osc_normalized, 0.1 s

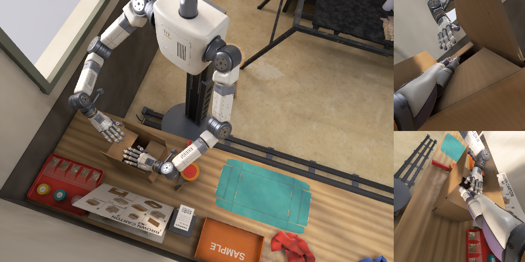R 541 -116 1016, 0 -4 -100, -3 100 -4, 26, tips 57 103 74, 27 140 101, 4 147 108, -18 144 98, -40 123 85. L 552 106 931, 10 -44 -89, -21 87 -46, 31, tips 56 -103 76, 27 -144 96, 5 -154 101, -18 -146 97, -40 -123 85. Base. Camera 705 499 2241, -33 -19 -92, -62 79 6

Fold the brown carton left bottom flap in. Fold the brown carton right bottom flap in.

[-0.076, 0.046, 0.062, 0.115, -0.015, -0.105, 0.43, -0.002, 0.006, 0.000, 0.000, 0.000, -0.007, 0.006, 0.007, -0.015, 0.000, 0.000, 0.000, 0.000, 0.000, 0.000, 0.004, -0.006, -0.010, 0.000, 0.000, 0.000, 0.35, 0.000, 0.000, 0.000, 0.001, 0.002, 0.007, 0.000, 0.000, 0.000, 0.000, 0.000, 0.000, 0.000, 0.000, 0.000, 0.000, 0.000, 0.000]
